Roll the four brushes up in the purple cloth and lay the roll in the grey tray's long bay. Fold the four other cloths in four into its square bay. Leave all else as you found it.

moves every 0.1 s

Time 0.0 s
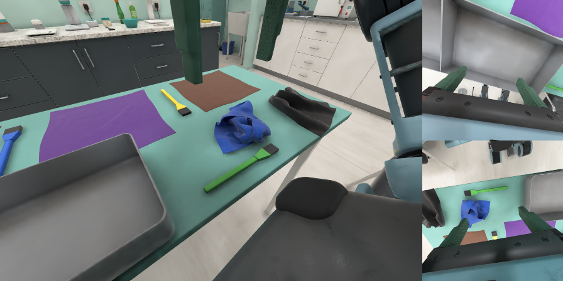C543 R508519299501600500424500435110e569500326 L439534253500600500576500565110e394506196 E460544

hold
R500498500 L500498500
R501493499e502492498 L500493499e499500504
R501487499e503485496 L501487499e500498506
R501482499e503481496 L501481500e501492505
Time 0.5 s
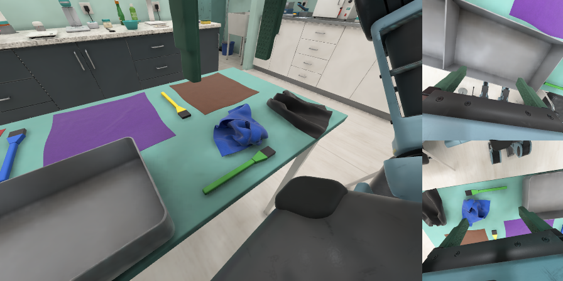C543 R507518300501600500424500435110e568501327 L439534253500600500576500565110e393509199 E460544

R500478499e501479496 L501477500e502488504
R500472499501500501500e500476495 L500473500501500501500e504484504
R500475500e501478496 L500476500e503485502
R500479500500500500500e502479496 L500479500500500500500e503484501
R500483501e502481497 L500482500e502485500
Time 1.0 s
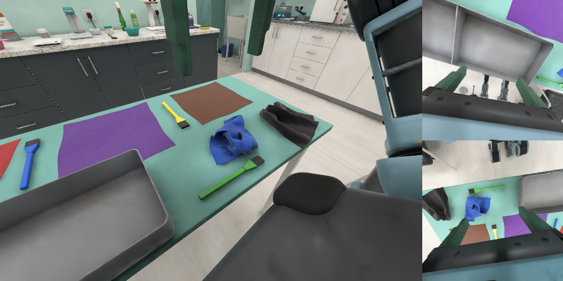C543 R505518303500600500424500435110e566501327 L436534256500600501576500565110e392514203 E460544

R500481501e502480497 L500481500e502485500
R500479500e501479497 L500480500e503483501
R500479500e501478496 L500479500e503482500
R499480500e501479496 L499479500e503482500
R499481500e501480497 L499481501e502482499
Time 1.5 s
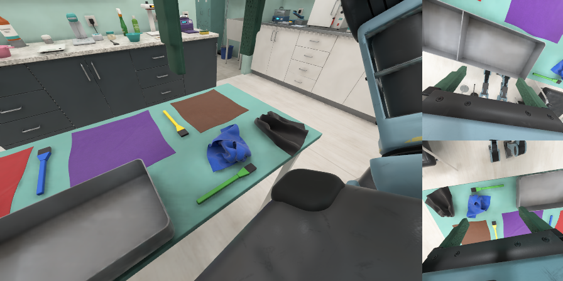C543 R503518305500600500424500435110e565502328 L434534259500600501576500565110e391516206 E460544

R500479500e501479497 L500480501e503480498
R500479501e501479497 L500480500e503479498
R500480500e501479497 L500479500e503479498
R500480500e501479497 L500479500e503479498
R499479500e501479497 L500479500e503479498
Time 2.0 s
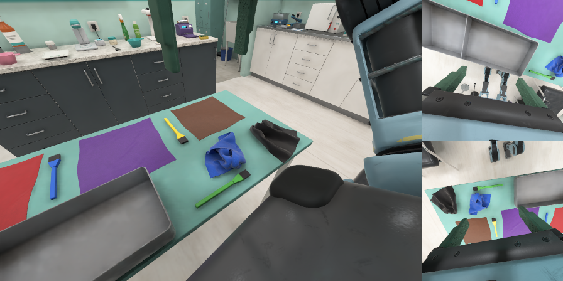C543 R501519308500600500424500435110e564502329 L432534261500600501576500565110e391517207 E460544

R499480501e501479497 L500481500e502480498
R499484501e502481498 L500484501e501482498
R500490501e502486499 L499490501e500487498
Le500494499
hold
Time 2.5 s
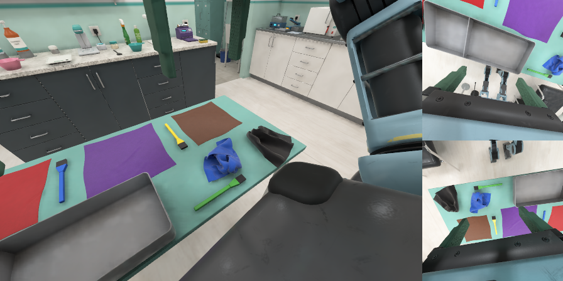C543 R499521310501600500424500435110e563502330 L430537263500600500576500565110e390517208 E460544

hold
L500499500500500500500
hold
R500500500500500500496 L500499499500500500496
R500502500500503500500 L493499496500501500500e498496491
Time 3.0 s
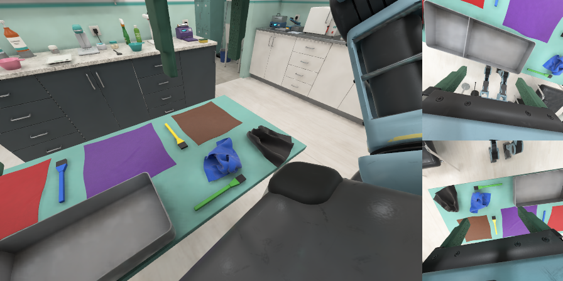C543 R499521310500600500423500436106e563502330 L430537263500600500576500565106e390517208 E460544

R501504499500508500492 L485500492500501500490e495493480
R503507498500512500500 L475502487500502499500e492493470
R504510499500515500493 L469502483500503499493e492493465
R504513499499516500500 L466504482500503500500e493494463
R503515499499516500494 L466506483500503500493e494498467
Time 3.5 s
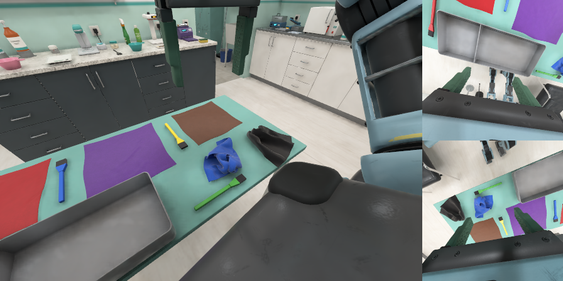C543 R501526309501600499410500457085e566503330 L415538255500600500579499562086e386514192 E460544

R504516500500516500500 L466507484
R504517500500517500494 L466509484500502500494e493510474
R503518499500517500500 L467511484499503501500e494511477
R503519499500516500493 L467511485500503501494e495511478
R504520500500516501500 L467513486500503500500e496511479
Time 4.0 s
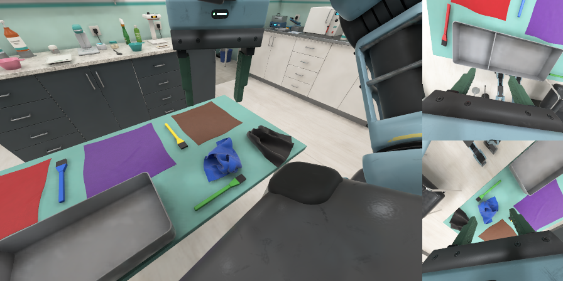C543 R502537309501600500401501486072e571505331 L397544246500600500582500558073e383519178 E460544

R504521500500516501495e506514506 L467515486500502500494
R504522500500516500500e504515507 L468516486500502500500
R503523500500516500494 L468516487500503500494
R503524500500516500500 L468517487500503500500
R504525500500516500495 L469518487500502501495
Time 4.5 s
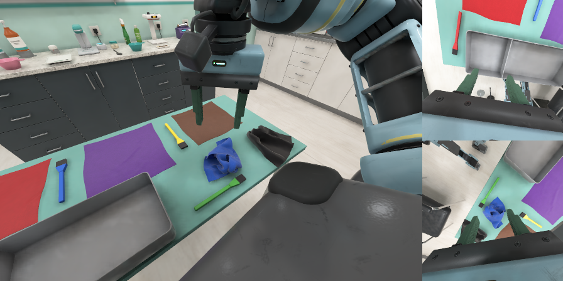C543 R504549309500600500401500517056e574512333 L380553238501600500584499553056e382526168 E460544

R504526500499517500500 L469518488500502501500
R503526500500517500495 L469519488500503500495
R503527500500516500500e508506501 L469520489500503500500
R503527500500516501496e507508501 L469521489500502500496
R503528501500516501500e506510502 L470522489500502501500
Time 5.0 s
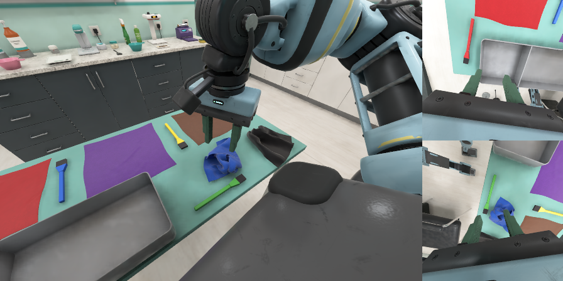C543 R506564309500600500411500546047e578516334 L363564232501600499587499550047e381532162 E460544

R503530501500516500496 L470524490500502501496
R503531500500516500500 L471528491500502500500
R503533500500516500496 L471532492500502500496
R503535501499516500500 L472535492500502501500
R503535501500515501500e504514503 L474536493500502501500
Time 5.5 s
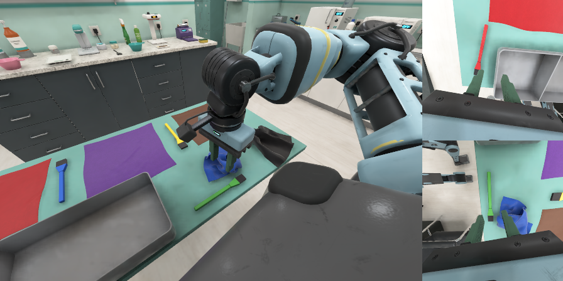C543 R508582309500600499429501571039e579524336 L348581226500600499589500546039e381538159 E460544

R503533501500513501500e502512502 L477534494501502500500e499507498
R502528501500511500497e499509502 L481530496501502500497
R502522501500508500500 L485522497
R501515500500506500500 L490516498
R501508500 L495508499
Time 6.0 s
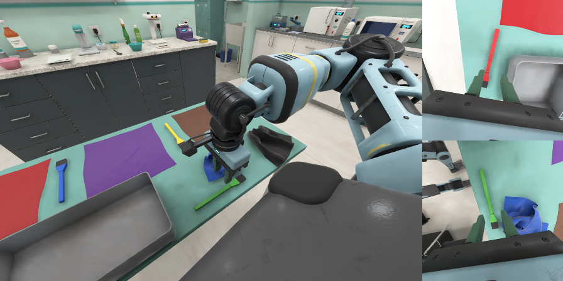C543 R509594309500600500442500581036e580529337 L339594224501600500590500544036e381542159 E460544

hold
hold
hold
R502506500500501500500 L499506497500501500500
R505513499 L499513494
R506521498500501500500 L499522493
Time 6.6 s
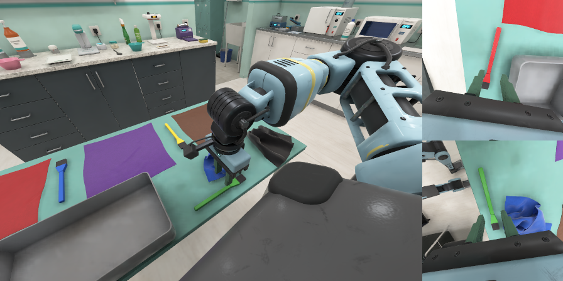C543 R510597309500600500443500582036e580530338 L339597223500600499590500543036e381543158 E460544

R505526498 L499526494500501501500
R504527499 L499527496
R501524500e497507502 L500523499
R500518500e497505502 L500518500
R500511500e497506501 L500512500
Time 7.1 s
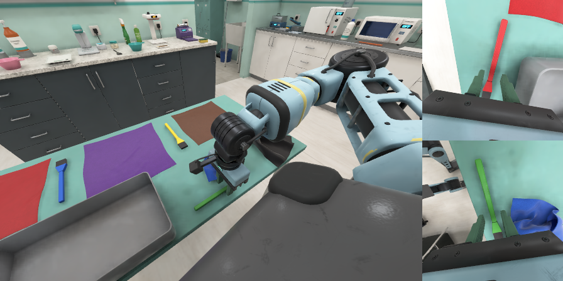C543 R512609308500600500443500582036e580536339 L339609221500600499591501542036e381547157 E460544

R500506500e501503501 L500506500
hold
hold
hold
L500501500
L500502500
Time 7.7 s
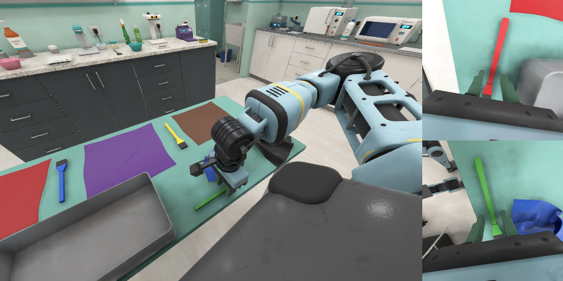C543 R511611308500600500443500582036e579537339 L339612221499600499591501542036e381547157 E460544

L500503500
L500503500
L500503500
L500504500
L500504500
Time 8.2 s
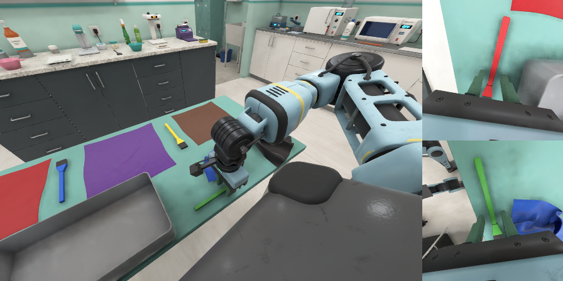C543 R511611309500600500443500582036e579537339 L339613221499600499591501542036e381548157 E460544

L500503500
L500503500
L500503500
L500503500
L500504500
L500500500
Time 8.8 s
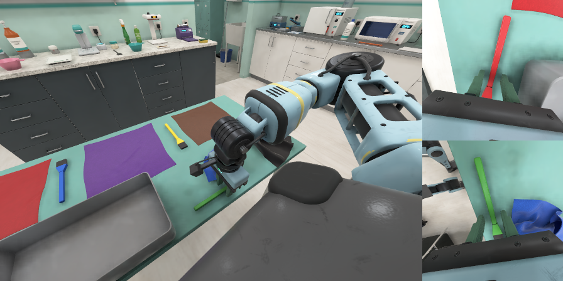C543 R511611309500600500443500582036e579537339 L339614221499600499591501542036e381548158 E460544

hold
hold
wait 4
R500502500
R500503500
R500504500
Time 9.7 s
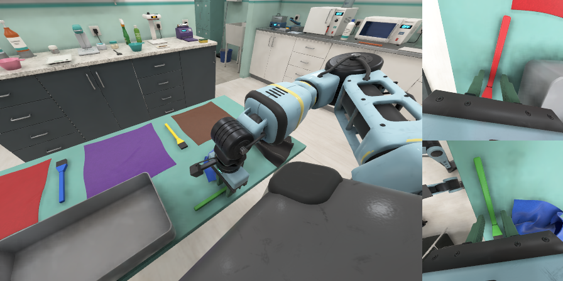C543 R511612308500600500443500582036e579537339 L339614221499600499591501542036e381548158 E460544

R500504500
R500503500
R500503500
R500504500
R500504500
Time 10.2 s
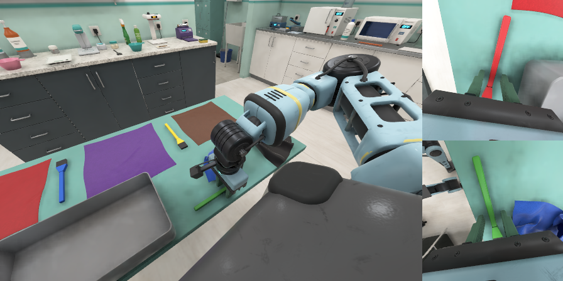C543 R511614309500600500443500582036e579538339 L339614221499600499591501542036e381548158 E460544

R500500500
hold
hold
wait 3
R500500500500500500494 L500500500500500500494
hold
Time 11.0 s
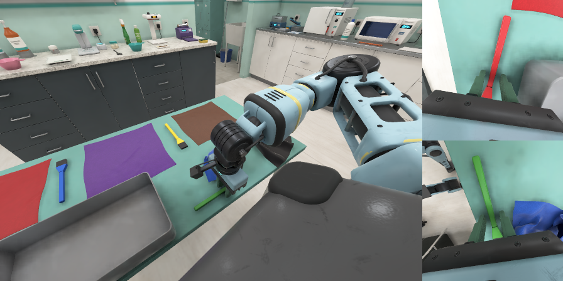C543 R511614309500600500443500582030e579538339 L339614221499600499591501542030e381548158 E460544

R500500500500500500494 L500500500500500500494
L500500500500500500494
R500500500500500500494 L500500500500500500494
L500499500
R500499500500500500494 L500499500500500500494
